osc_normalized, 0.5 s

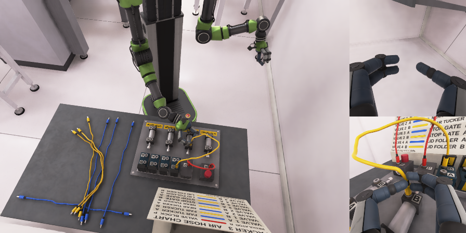R 648 -132 85, 100 -2 -9, -1 -100 1, 0, tips 0 -8 125, 12 5 133, -12 10 130. L 382 480 199, 87 -17 -47, -43 21 -88, 31, tips 0 24 129, 12 -24 130, -12 -24 130. Base. Camera 989 -397 1073, -46 22 -86, 39 92 2

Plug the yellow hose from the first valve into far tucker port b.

[0.005, 0.010, 0.066, 0.000, 0.000, 0.000, 0.85, 0.000, -0.130, 0.058, 0.000, 0.153, 0.050, 0.000, 0.124, 0.041, 0.010, -0.002, -0.003, 0.000, 0.000, 0.000, 0.51, 0.000, 0.000, 0.000, 0.000, 0.000, 0.000, 0.000, 0.000, 0.000, 0.000, 0.000, 0.000]
